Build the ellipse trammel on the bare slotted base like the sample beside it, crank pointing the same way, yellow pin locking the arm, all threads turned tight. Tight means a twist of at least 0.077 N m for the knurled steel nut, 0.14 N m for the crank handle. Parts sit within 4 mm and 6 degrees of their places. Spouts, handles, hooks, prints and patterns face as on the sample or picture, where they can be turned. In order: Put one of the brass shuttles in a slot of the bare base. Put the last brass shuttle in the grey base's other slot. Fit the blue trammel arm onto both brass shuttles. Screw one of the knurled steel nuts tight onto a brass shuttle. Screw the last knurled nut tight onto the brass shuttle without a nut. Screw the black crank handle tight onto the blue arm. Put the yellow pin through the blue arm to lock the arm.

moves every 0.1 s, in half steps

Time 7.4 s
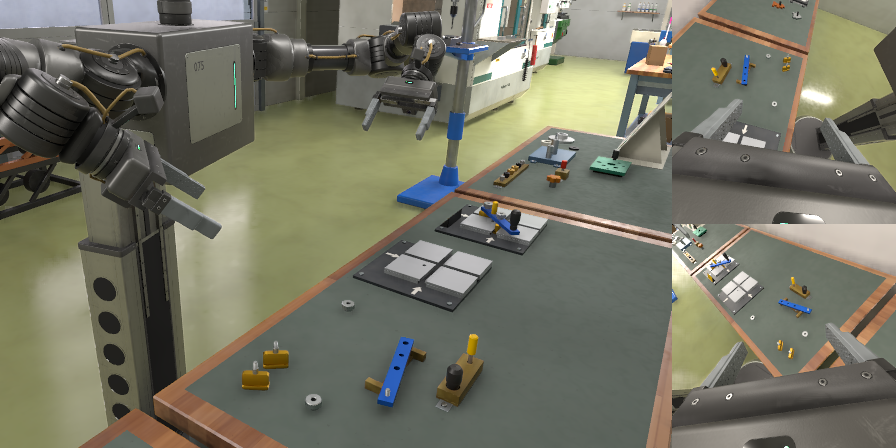C524 R460570417572562532536506407110e347517407 L531570533462563432413499549110e535544636

hold
R500494500 L500494500
R500482500e500482500 L500482500e500482500
R500464500e500464500 L500464500e500464500
R500448500e499452502 L499448502e500450500
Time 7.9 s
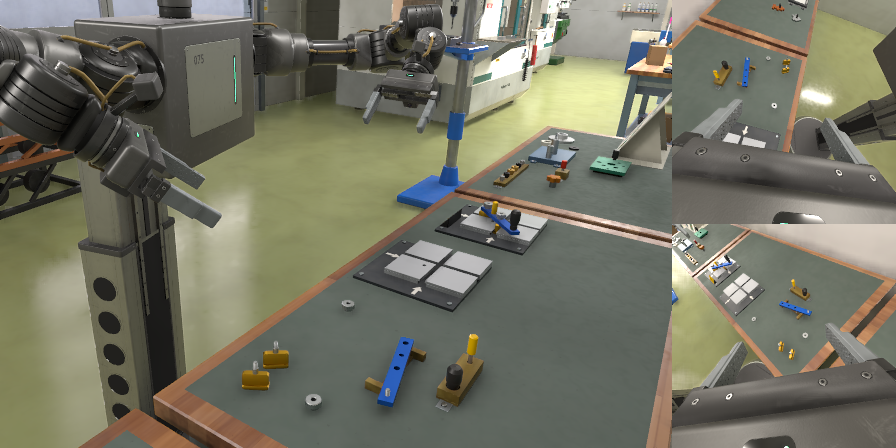C524 R461565417572562532536506407110e347513407 L531565533462563432413499549110e535540636

R499446502e499454502 L499446502e500452500
R499452502e499456502 L500450500e500454500
R500456500e500458500 L500458500e501458498
R501460498e501458498 L500462500e500458500
R501468498e502458497 L500468500e499462502
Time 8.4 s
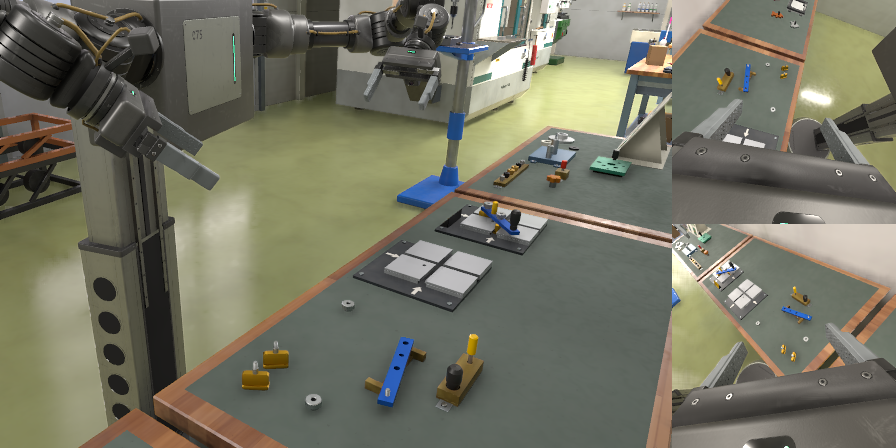C524 R461553417572562532536506407110e347502408 L531553533462563432413499549110e535529636

hold
hold
hold
R500498500
hold
hold
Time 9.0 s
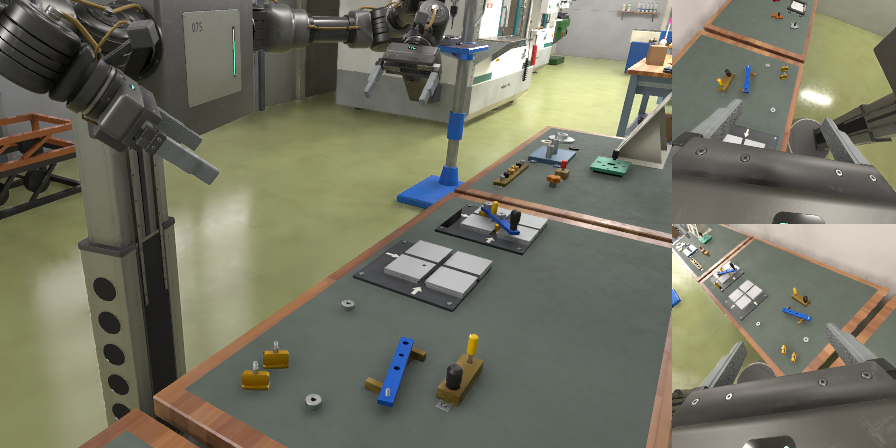C524 R461552417572562532536506407110e347499407 L531553533462563432413499549110e535526636

B499500504
B497500515
B493500531
R502498504 L499500504 B490500547
B488499559
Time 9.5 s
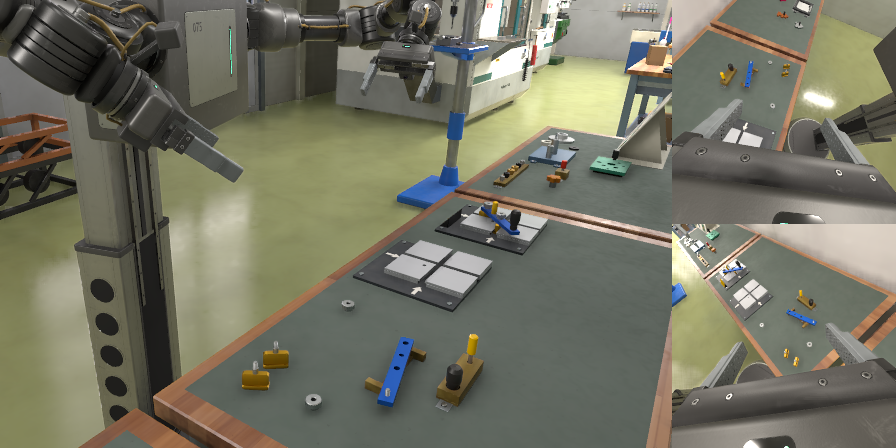C524 R468552422569562537543506410110e356499404 L529553542467563430409499542110e525526646

L498498506 B486499568
L499498504 B484499573
R500500500 B484499574
B485499573
B486499567
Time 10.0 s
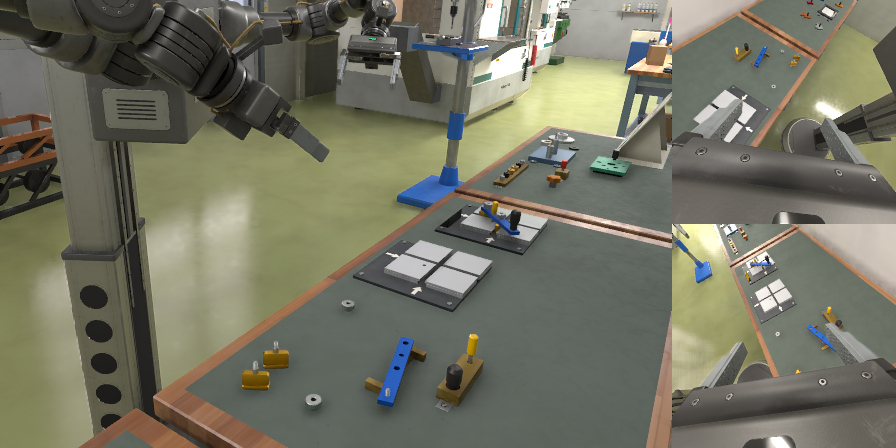C524 R490552443557562554565506424110e387499396 L518552576486563424401499517110e487526674

B487499558
B490499547
R498500499 L501500498 B493500532
B496500517
L503502495
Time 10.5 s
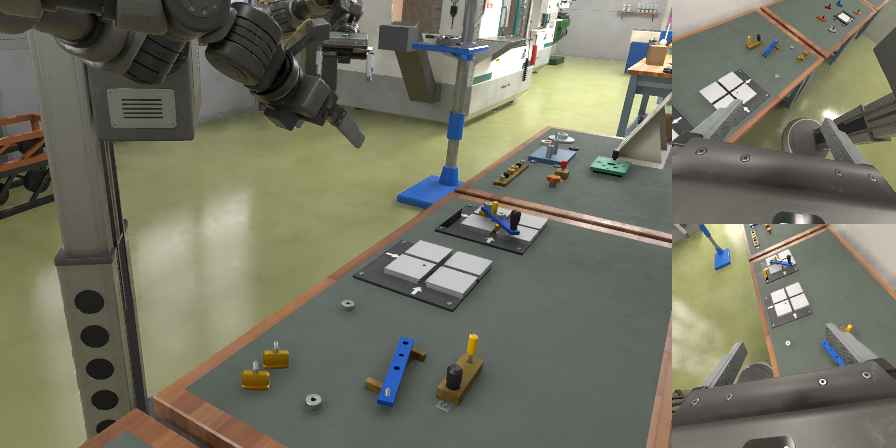C524 R499552458548562562575506435110e405499395 L507552593498563422400499501110e461526685

R501500496 L502500494
L502500497
hold
hold
hold
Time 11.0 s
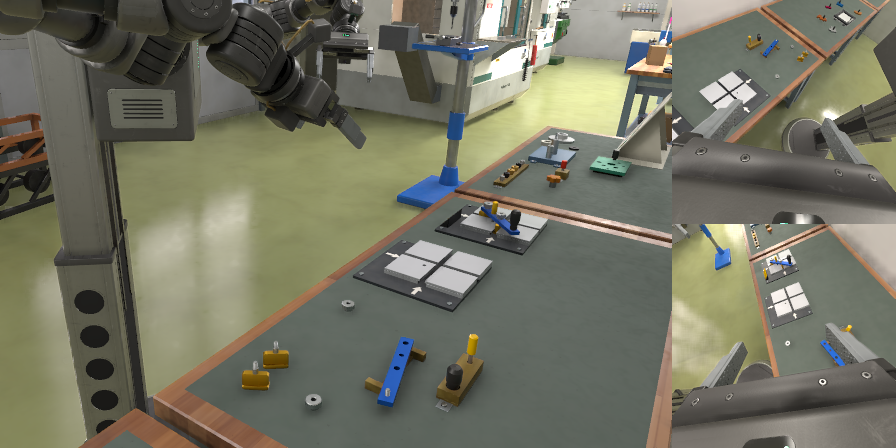C524 R499552457548562562575506435110e404499395 L507552592498563422400499502110e462526685

hold
hold
R502512494499504502497 L499500504
R503528485497508505489 L496500509
R505556472495514511500 L492500519
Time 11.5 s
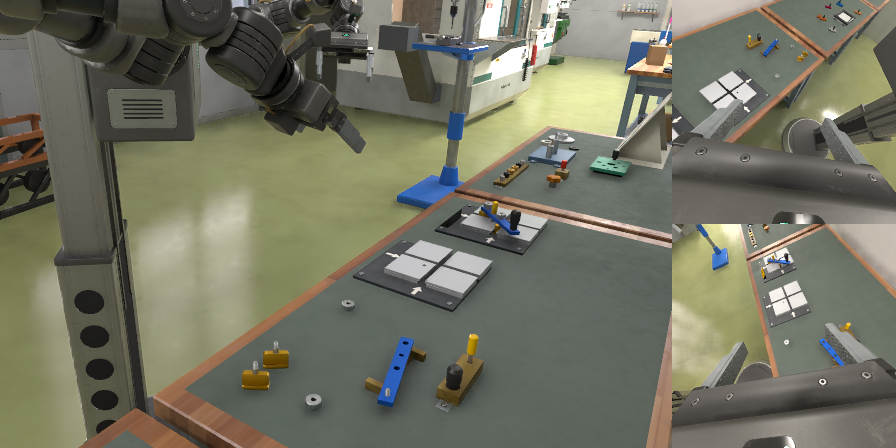C524 R500555456549563560574507433101e405499395 L507552593498563422400499502110e461526686

R507576461493522514490 L490500525
R505590457490526518500 L489500534
R501590457489528519492 L486500539
R492590458489530519500 L483500546
R486590461488532521490 L480500550
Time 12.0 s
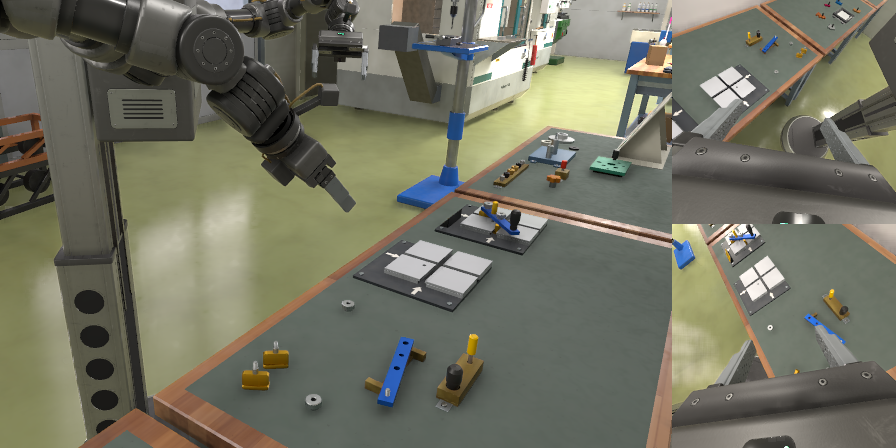C524 R500575446550574544556511418083e411500393 L504552601498563422400499501110e455526690

R474596463487532523500 L480500554
R469600464487532523490 L479500556
R458604466488534521500 L479500556
R451604469486534520490 L480500554
R440602474487532523500 L480500554
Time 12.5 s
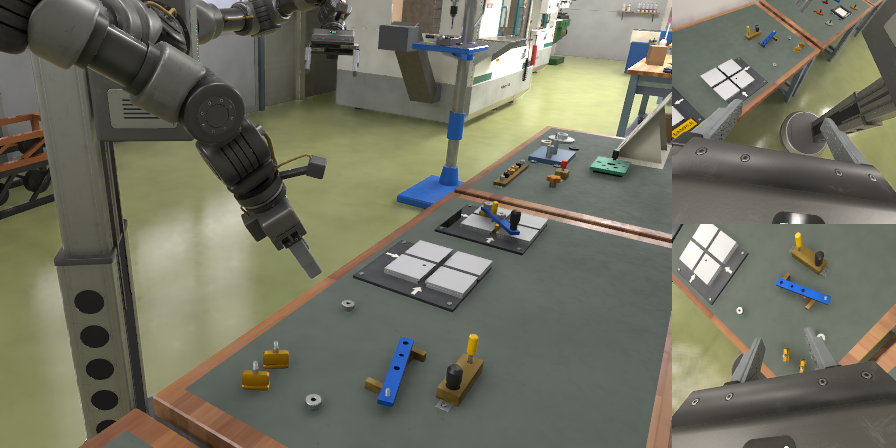C524 R492600437545586523529510405053e418504392 L499553615498563422400499501110e445525696

R434600479487532523490 L481498552
R429600483488532521500 L483500549e464484517
R431598487489528519500 L485500543e467480513
R445596489490526518500 L487500537e471482514
R462588491491522516500 L488498528
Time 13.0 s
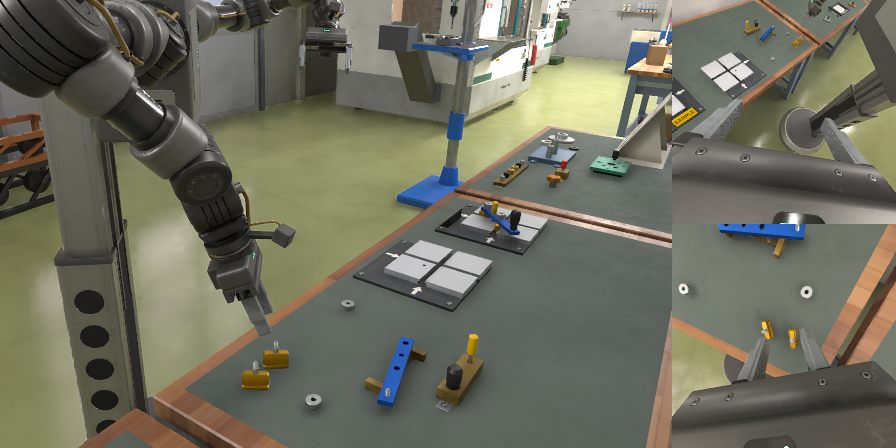C524 R476625433533594504503503400043e429515390 L495552627498563422400499502110e436522700

R482568495493516510500 L493500522
R492546497495510507500 L495502514
R500522500 L499500509
R499510502
R500504500
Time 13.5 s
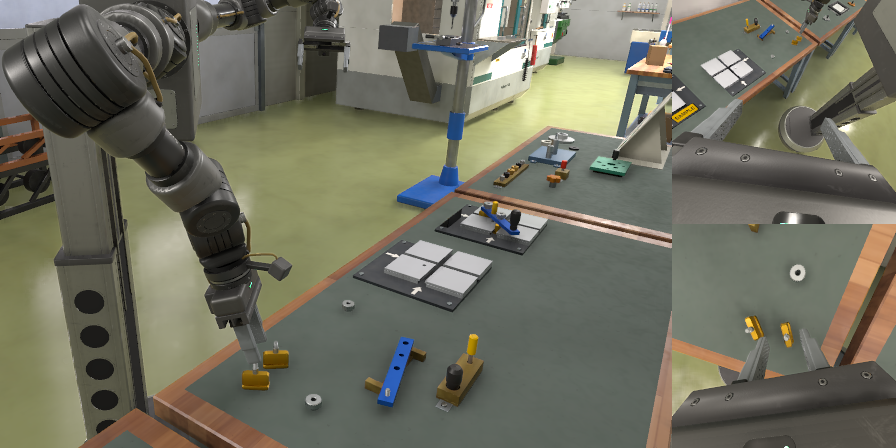C524 R474636432528596498494500400043e436523390 L494552630498563422400499502110e434521701

L498500499
hold
hold
hold
hold
R497512501500498500496
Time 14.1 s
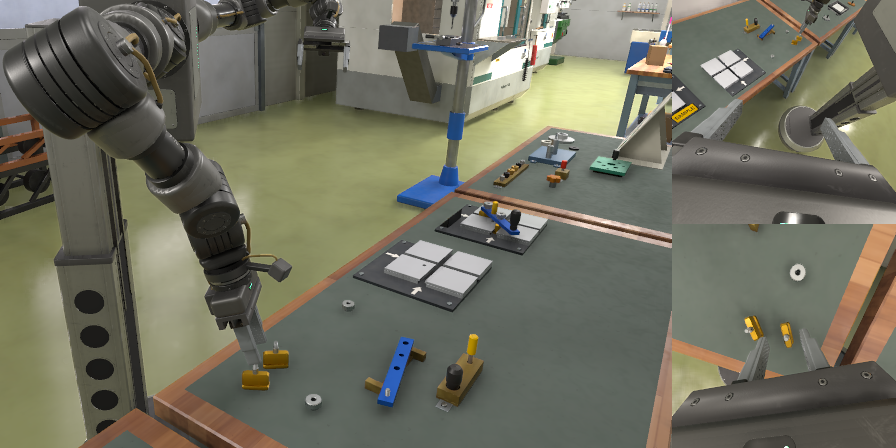C524 R474636432528596498495500400043e437523390 L494552630498563422400499502110e434521701

R496526499500498500489
R497542498500498500500
R499548497500498500492
R498542499
R500530500500500500500
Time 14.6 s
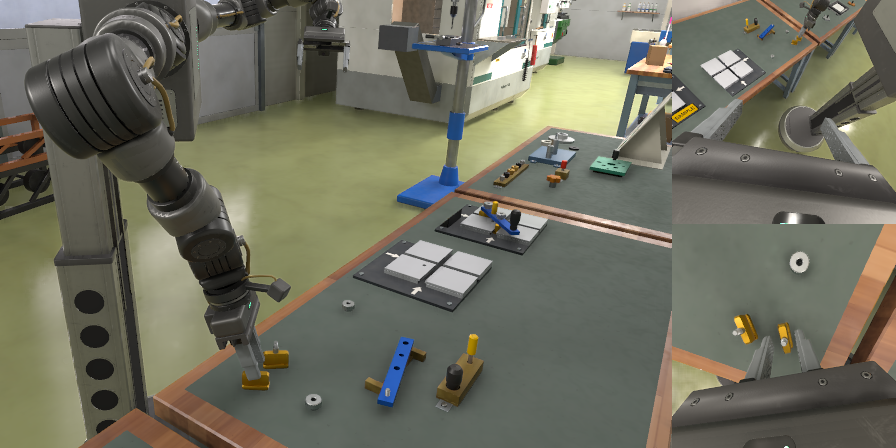C524 R473645432527596499496500400031e441529391 L494552630498563422400499502110e434521701

R500516500
R499508502
hold
hold
hold
R500500500500500500469
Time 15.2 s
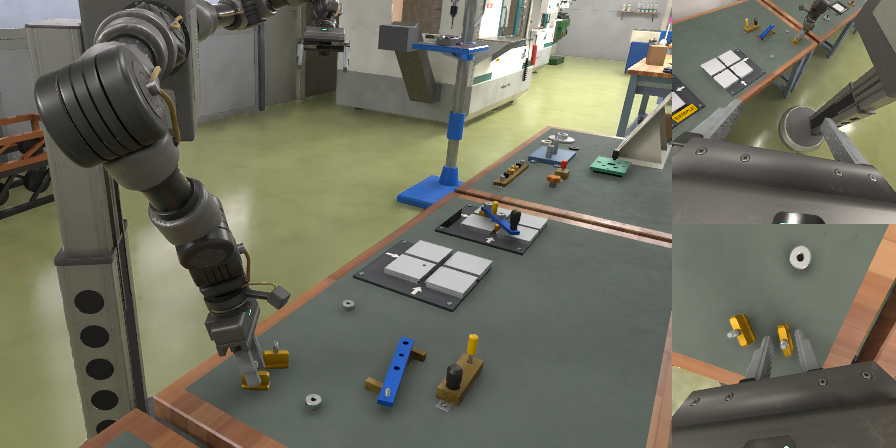C524 R473647432527596499496500400031e442531391 L494552630498563422400499502110e434521701

hold
hold
hold
hold
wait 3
R500486500
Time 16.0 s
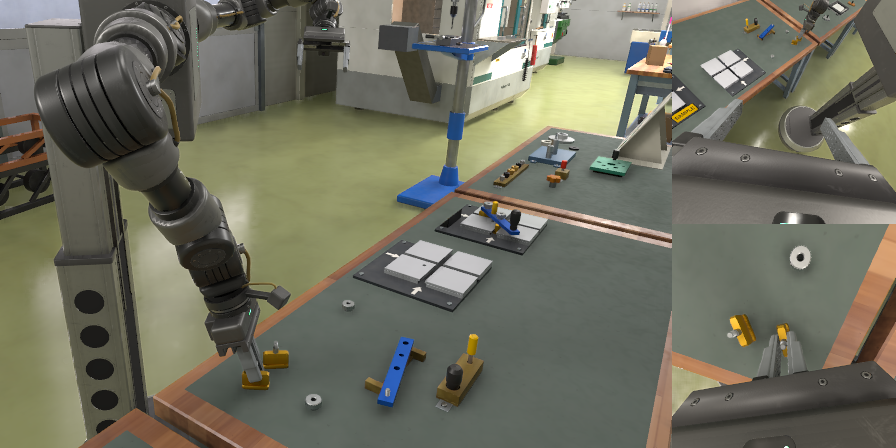C524 R473647432527596499496500400010e442531391 L494552630498563422400499502110e434521701

R503468499500502500500
R511442502499504502500
R522424510501508503500
R544424521501508506500
R566438528501510506500
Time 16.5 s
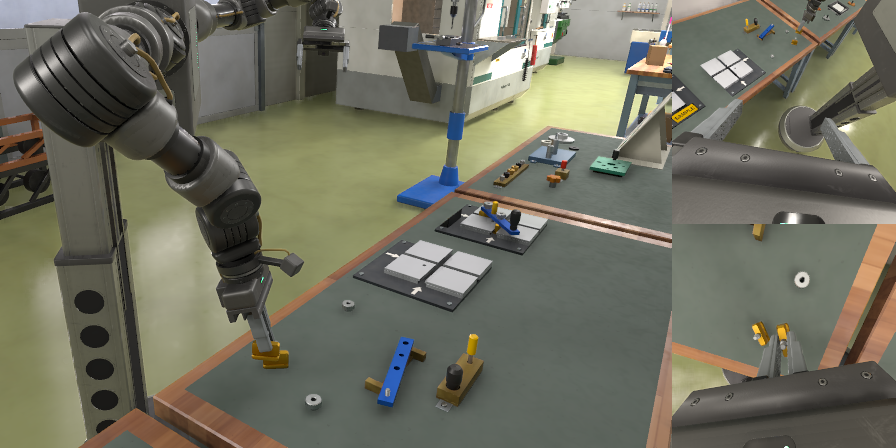C524 R479632435525597498491501400010e439525390 L493552630498563422400499502110e434521701

R588462534498510506500
R602482538498512506500
R613494544498512506500e609570539
R614498546498512506500e613560548
R613498551498510506500e615550559
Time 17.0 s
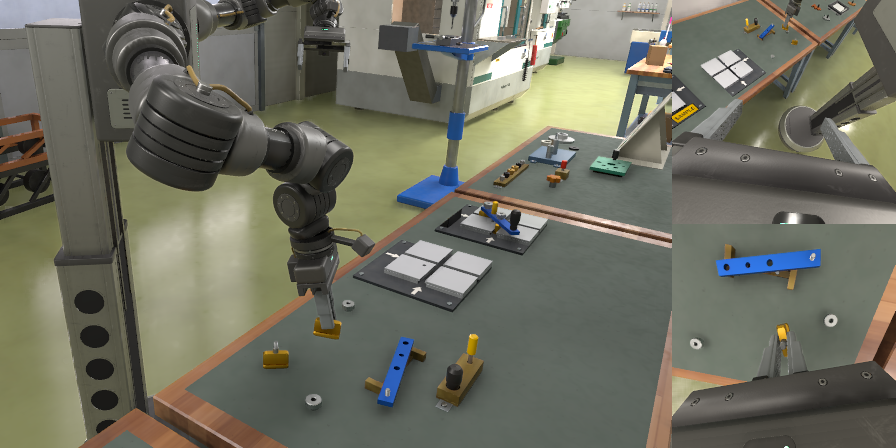C524 R504629444520598495482499402010e460539397 L494552629498563422400499502110e434521701

R605500555498510506500e610536563
R600500566499510504500e611518571
R593498573498510503500e613498580
R584498587498512503500e611484586
R572496593499512502500e606472597
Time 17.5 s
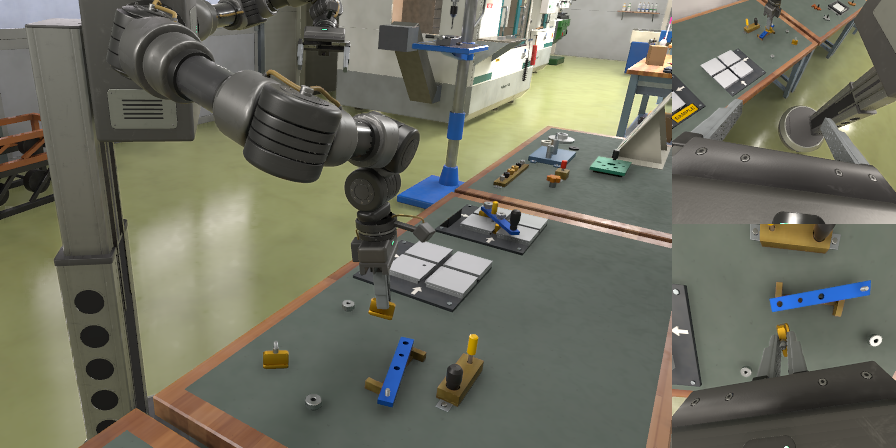C524 R527629462515599493472497404010e487542415 L494552630498563422400499502110e434521701

R559498601499510502500e596466600
R550496607498510499500e589462607
R541498610498510499500e581464616
R533498615499512497500e570468621
R522498617499510497500e557482619
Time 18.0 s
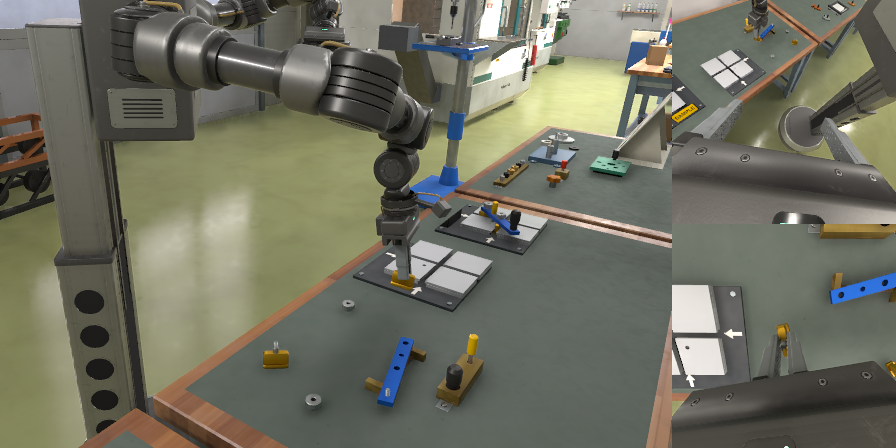C524 R539629489514598490464496407010e509534443 L494552630498563422400499502110e434521701

R515498619498510496500e547488619
R508498619499510494500e539486624
R506496618499512494500
R503496619499512494500
R503498619499510494500e513494630
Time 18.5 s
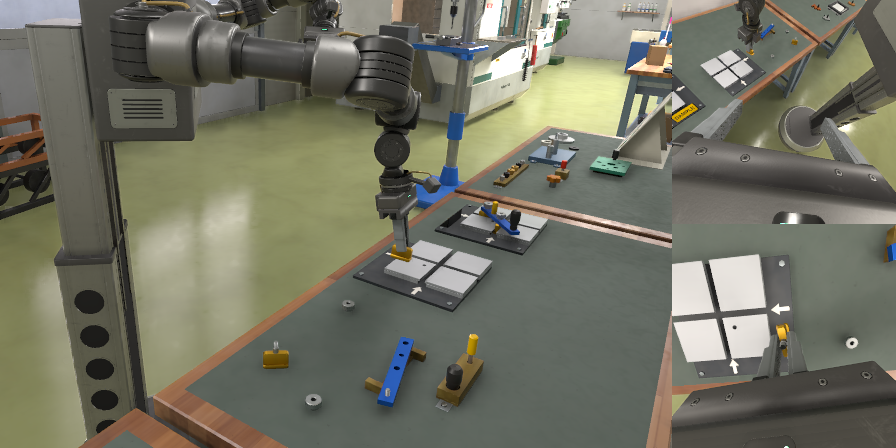C524 R541629519517598488455497411010e518532473 L494552630498563422400499502110e434521701

R503500619500510493500e505492627
R506500618500510490500e496500626 Le497494501
R503510616500510493500e487518622
R502518613500510493500
R502534589499510494500
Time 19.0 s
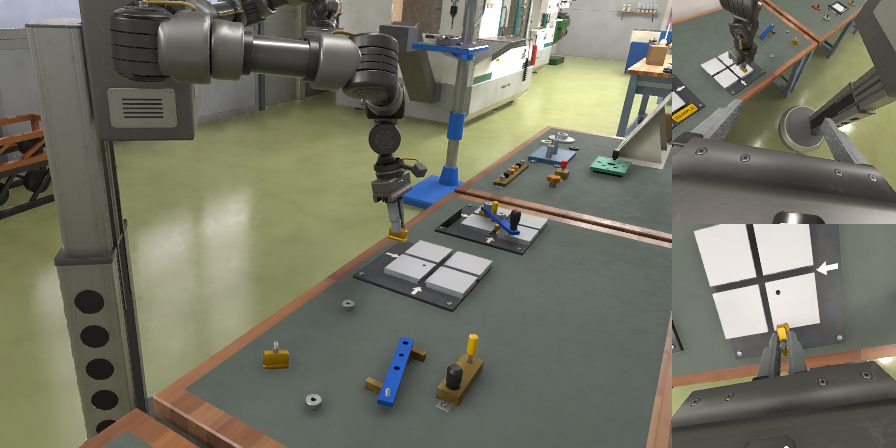C524 R542632548522597485447499415010e516534504 L494552630498563422400499502110e434520701

R502544564501508496500
R502542533
R500532510501502498500
R501518498
R499510497
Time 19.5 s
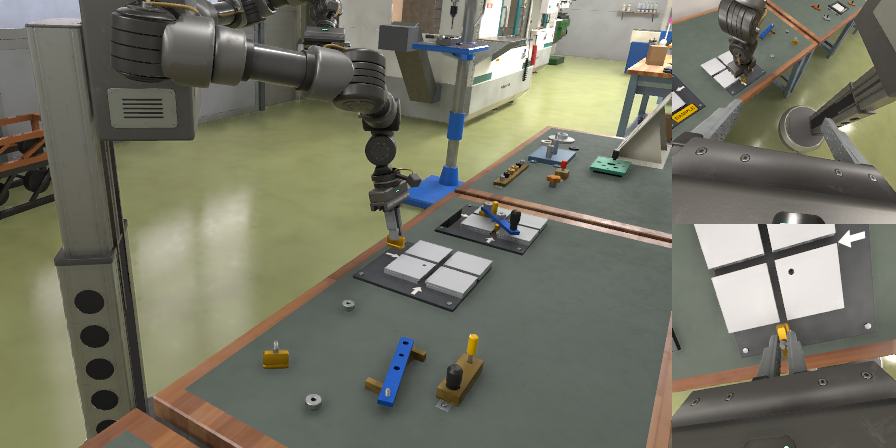C524 R542640554523596485444500417010e512542515 L494552630498563422400499502110e434520701

hold
hold
hold
hold
hold
hold
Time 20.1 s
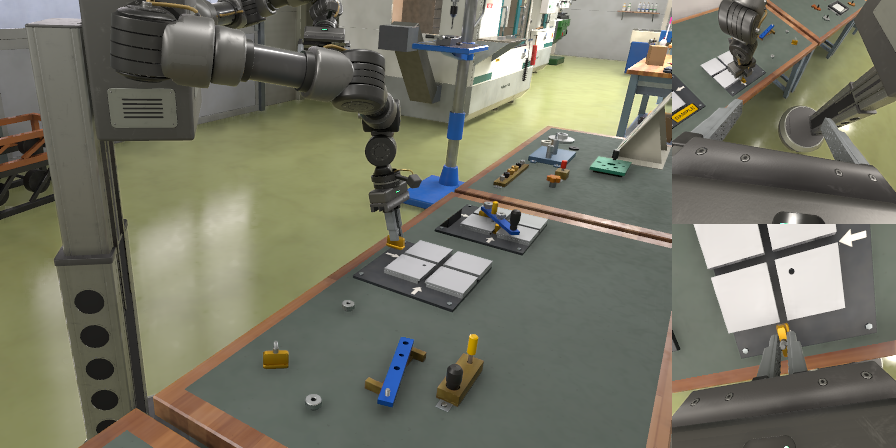C524 R542640554523596485444500417010e512542515 L494552630498563422400499502110e434520701

hold
R498502499
R497506498
R497510498
R497512498
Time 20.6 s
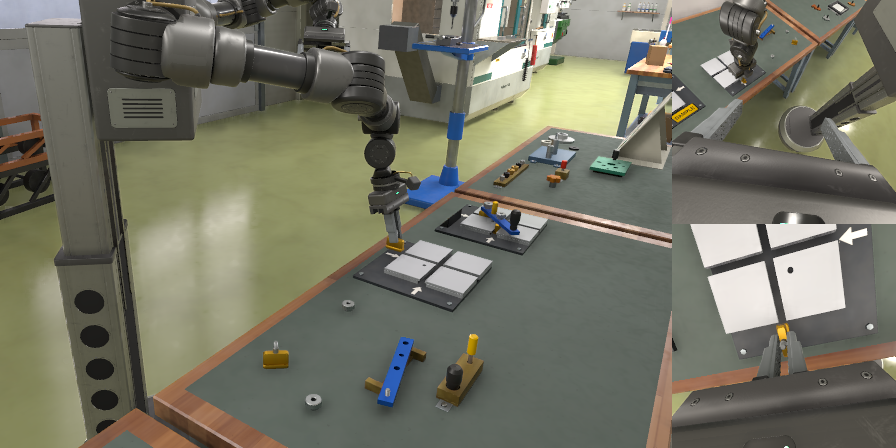C524 R542642553523596485444500417010e512543515 L494552630498563422400499502110e434520701

R498512499
R498512499
R499510502
R499510502
R501510498
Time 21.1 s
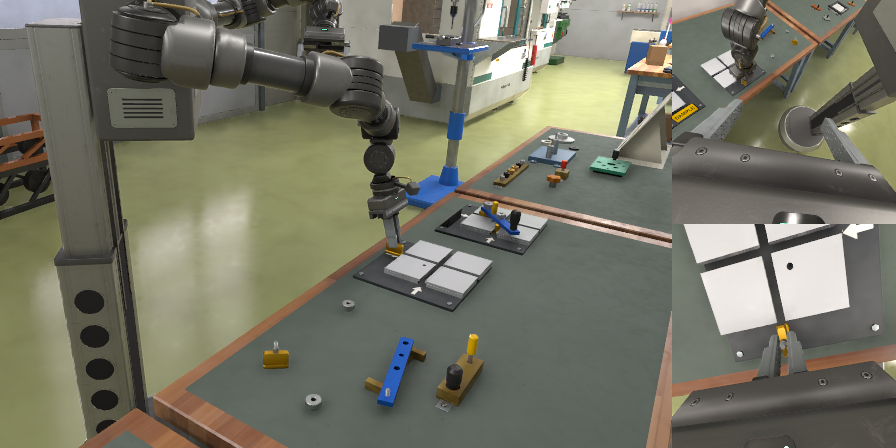C524 R542645553523596484444500417010e511545516 L494552630498563422400499502110e434520701

R503508495
R506504495
R509500494
R510500492
R510500492
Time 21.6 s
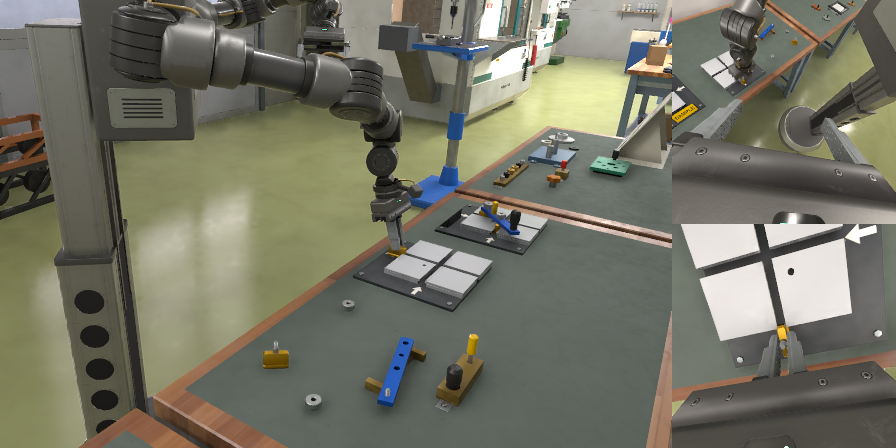C524 R544646552523596485444500417010e511546515 L494552630498563422400499502110e434520701

hold
hold
hold
R509498494
R519498486
R528498480
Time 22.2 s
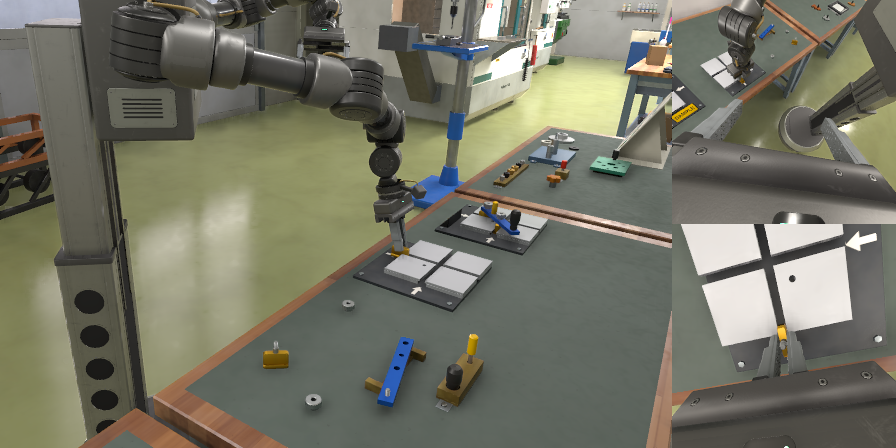C524 R546646551523596484444500417010e511546514 L494552630498563422400499502110e434520701

R532498478
R533498477
R533498477
R528498480
R521498488
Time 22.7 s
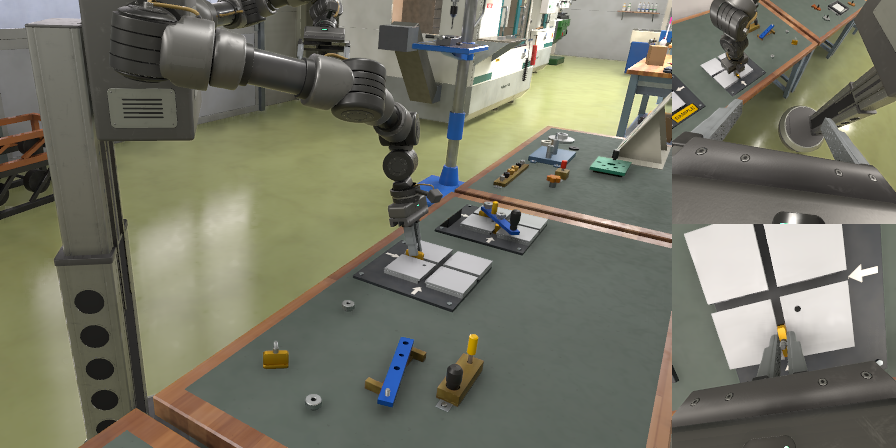C524 R554646545523596485444500417010e512546512 L494552630498563422400499502110e434520701

R513498492
R506498495
hold
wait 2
R500500500500500500517
hold
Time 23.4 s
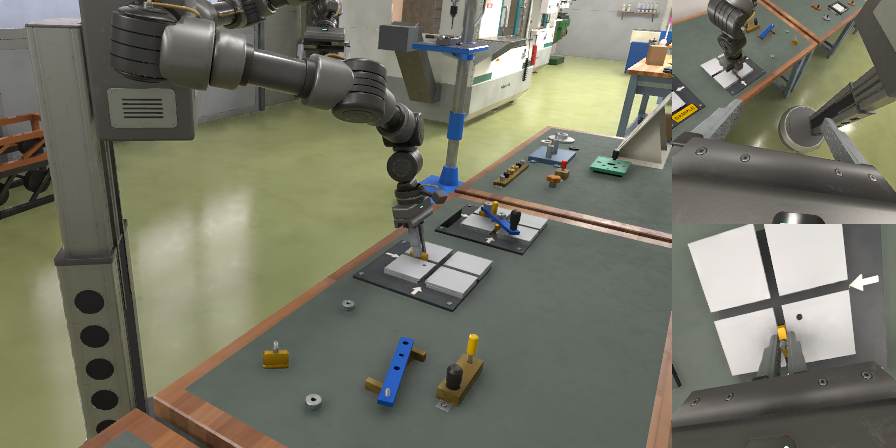C524 R555646544523596485444500417010e512546512 L494552630498563422400499502110e434520701

hold
hold
hold
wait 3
R500486500
R499472497
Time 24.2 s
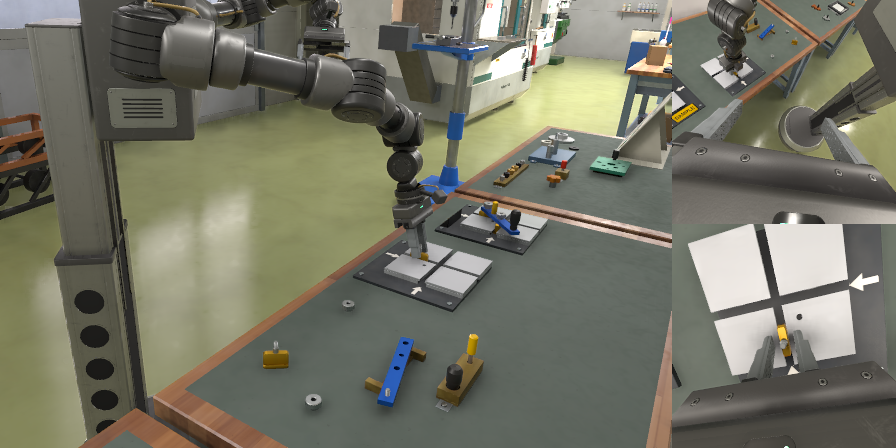C524 R555645544523596485444500417027e512546511 L494552630498563422400499502110e434520701

R496450492
R488440482
R473440462500494500500e524444437
R456454441500488500503e523446414
R441470420500484500500
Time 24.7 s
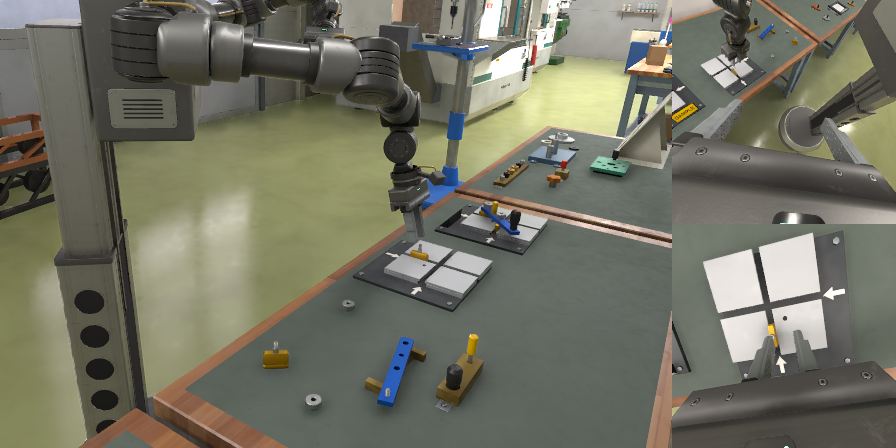C524 R551633538524596485448500415030e517534499 L494553630498563422400499502110e434520701

R431482409501484503500
R428494407501482503500
R428500407499482502500
R426502406500482500500
R428502407500482500504
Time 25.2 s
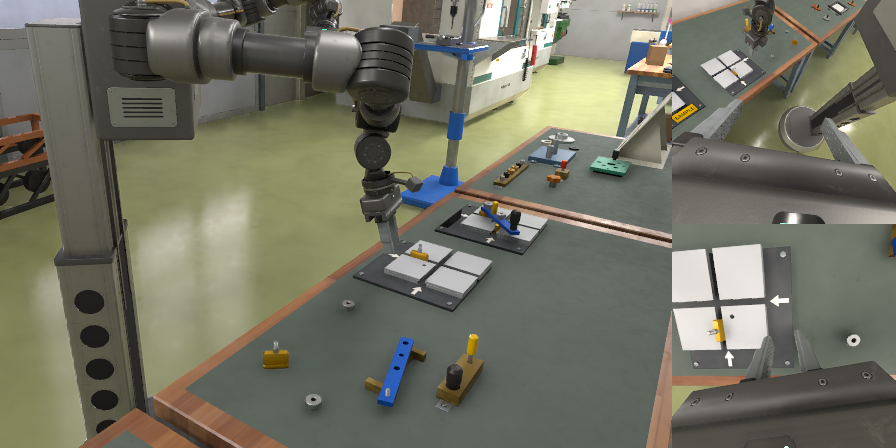C524 R533630515526596489461500408030e518530472 L494552630498563422400499502110e434520701

R428502407499482502500
R426502406499482502505e478496405
R428500407499482502500e471496408
R428500407499482502500e464502400
R430500408499482502500e455506396
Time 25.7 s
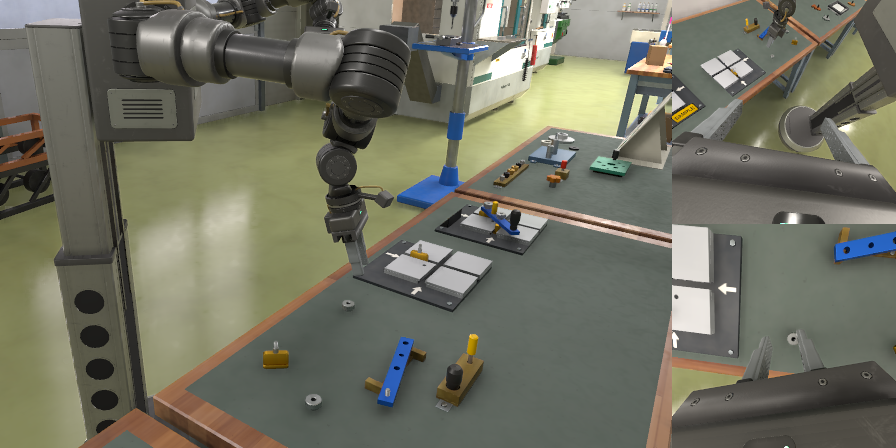C524 R516630492527596493476500403035e511529448 L494552630498563422400499502110e434521701

R428502407500482500503e439518380
R428502407500482500500
R426502406500482500500
R428500407500482500500
R428500407500482500500
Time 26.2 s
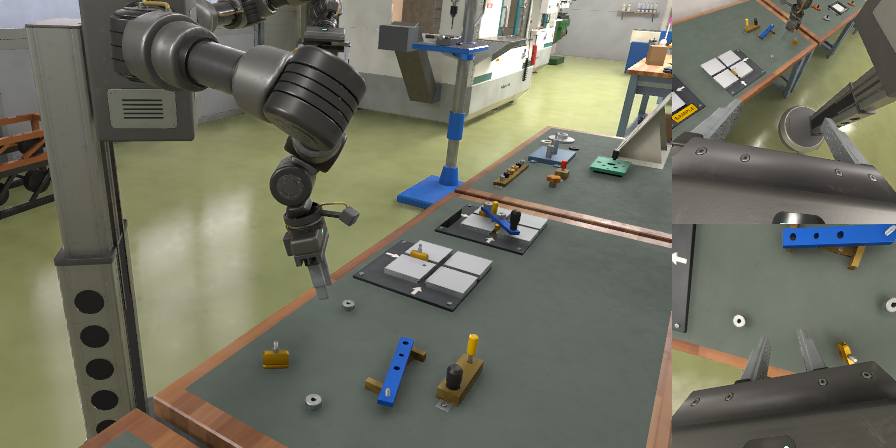C524 R498630469528596498491500400038e491533417 L494552630498563422400499502110e434520701

R428502407500482500500
R429506410500482500504
R436516420502482501500
R449522433500484500500
R469524457500490500500
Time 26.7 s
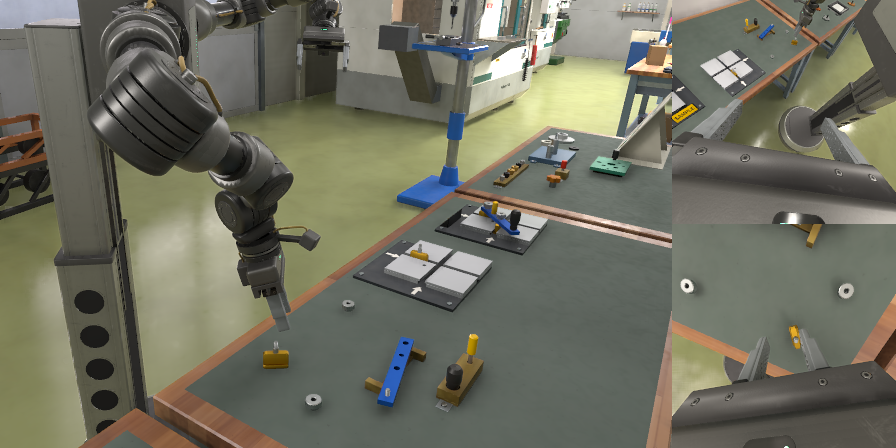C524 R482633449527596502506500400042e451533393 L493552629498563422400499502110e434520701

R485522480500494500500
R498518496
R500512500
hold
hold
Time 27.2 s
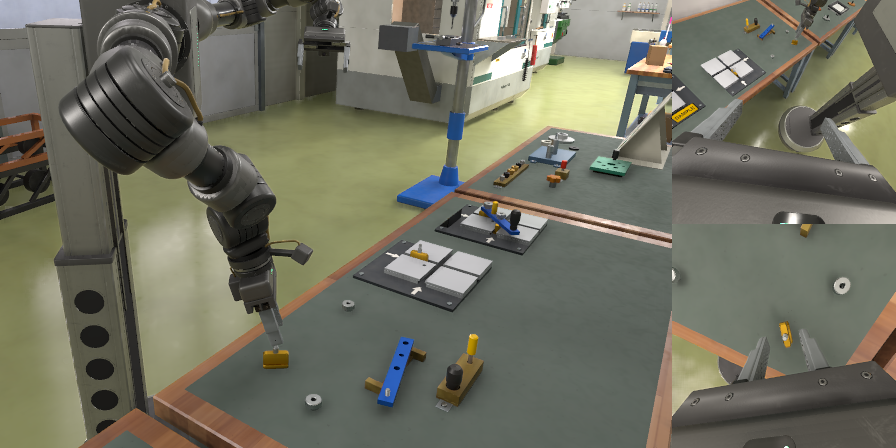C524 R480637446527596502508500400042e447533392 L494552630498563422400499502110e434520701

hold
R500500500
hold
hold
hold
